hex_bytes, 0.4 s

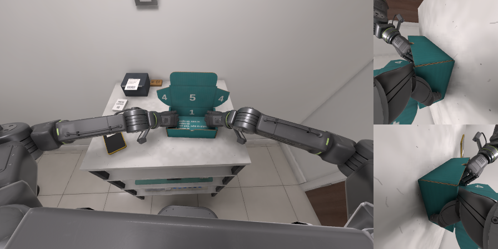R 120 487 378, 14 71 69, -99 16 4, 4, tips 10 32 104, 16 48 103, 4 47 105, -10 47 101, -23 47 91. L -72 485 378, -3 71 71, -100 -7 3, 5, tips 7 -28 103, 17 -45 103, 4 -45 104, -10 -45 101, -23 -48 91. Base. Camera 1356, 0 81 59, 100 0 0

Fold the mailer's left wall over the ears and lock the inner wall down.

800800800800800800FFF80080080080080080080080080080080080080080080080680680A80780780CFFF80381D8138037ED80D7FF7F580F800800800800800800800800800
